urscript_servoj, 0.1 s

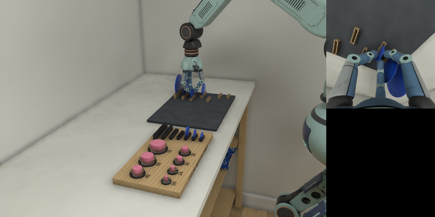R joints 17 39 87 4 45 -20, 519 -167 53, 0 0 -100, 100 0 0, 17, tips 0 -16 147, 14 8 147, -15 8 147. Torso joints 256. Base. Camera 122 1093 504, 36 -85 -38, -93 -38 -4
servoj([0.2985, 0.6884, 1.5223, 0.0640, 0.7829, -0.3438])
rq_move(224)
set_thumb([0.000, -0.016, 0.147])
set_index([0.014, 0.008, 0.147])
set_middle([-0.015, 0.008, 0.147])
set_torso([0.256])
set_base([0.000, 0.000, 0.0000])

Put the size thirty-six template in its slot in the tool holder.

servoj([0.2986, 0.6875, 1.5227, 0.0640, 0.7830, -0.3438])
rq_move(244)
set_thumb([0.000, -0.010, 0.147])
set_index([0.009, 0.005, 0.147])
set_middle([-0.010, 0.005, 0.147])
